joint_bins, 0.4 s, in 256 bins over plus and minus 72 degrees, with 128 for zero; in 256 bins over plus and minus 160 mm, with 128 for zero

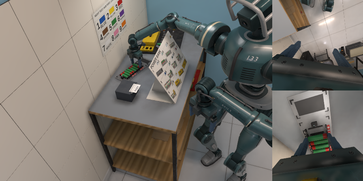R joints 50 92 -79 60 107 -65 -50, 274 -715 41, 0 0 -100, -25 97 0, 64. L joints 87 26 -75 106 91 -104 79, 411 67 223, 0 0 -100, 0 100 0, 110. Torso joints 414. Base. Camera 925 502 1044, -33 -66 -68, -83 55 -13

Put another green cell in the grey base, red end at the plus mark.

127 127 127 127 129 129 128 134 128 128 128 128 128 128 128 255 128 128 128 128
